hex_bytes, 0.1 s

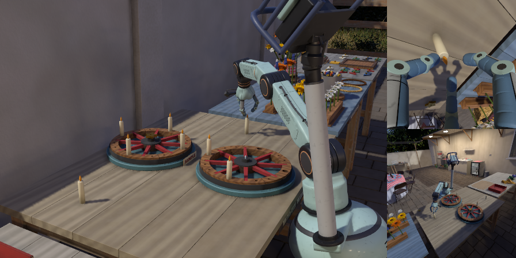R 272 629 2015, 15 94 30, 45 -34 83, 40, tips 0 -28 147, 24 14 146, -24 14 146. Base. Camera 753, 0 34 94, 100 -1 0

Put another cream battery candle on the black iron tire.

7D07DF83B8BE7F27FDB73800800800800800800800800800800800800
